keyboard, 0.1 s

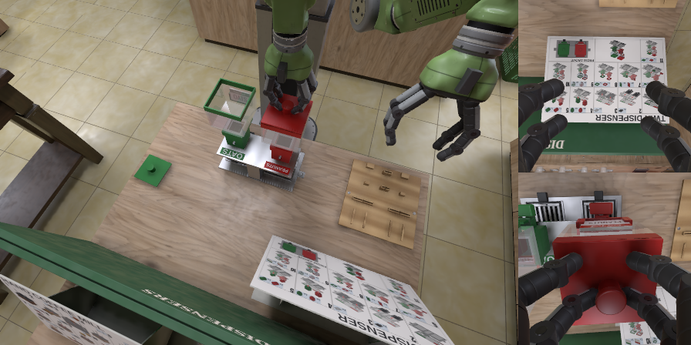R 51 456 385, 5 100 -5, 94 -6 -35, 37, tips 19 -26 146, 18 27 147, -18 21 148, -18 -12 146. L 271 389 230, -17 88 -45, 93 0 -36, 70, tips 19 43 146, 18 -43 146, -18 -43 147, -18 43 147. Base. Camera 1575, -3 91 40, 100 4 0

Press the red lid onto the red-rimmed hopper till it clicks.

R> f2 x1 L> x1
